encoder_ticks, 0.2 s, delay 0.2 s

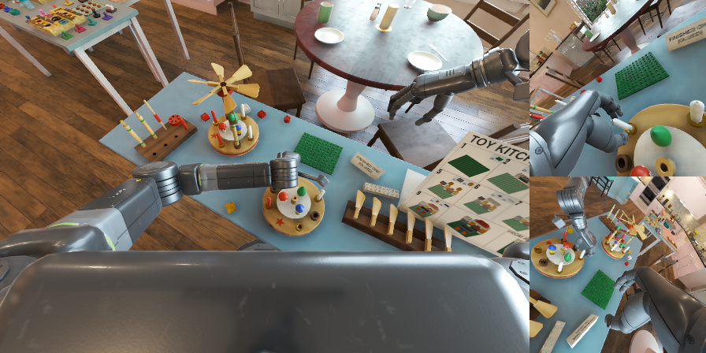R joints 41 64 -19 92 98 -90 -48, 432 -380 331, 0 0 -100, 42 91 0, 51, tips 15 14 124, 24 79 125, 6 80 125, -10 40 66, -21 39 60. L joints 48 9 -86 98 11 -80 73, 387 -94 101, 3 -1 -100, -96 28 -3, 30, tips 15 -24 124, 24 -70 125, 6 -70 125, -10 -41 63, -22 -40 57. Torso joints 372. Base. Head 0 62. Camera 57 -3 705, 47 0 -88, 0 -100 0
2511,2773,1834,3095,3168,1023,1500,51,15,14,124,24,79,125,6,80,125,-10,40,66,-21,39,60,2592,2150,1066,3165,2175,1139,2884,30,15,-24,124,24,-70,125,6,-70,125,-10,-41,63,-22,-40,57,372,0,0,2048,2049,2754

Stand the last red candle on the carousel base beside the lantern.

2511,2773,1834,3095,3168,1023,1500,51,15,14,124,24,79,125,6,80,125,-10,41,65,-21,39,60,2651,2148,1105,3246,2242,1046,2870,30,15,-25,124,24,-70,125,6,-70,125,-10,-40,65,-22,-40,58,372,0,0,2048,2049,2754
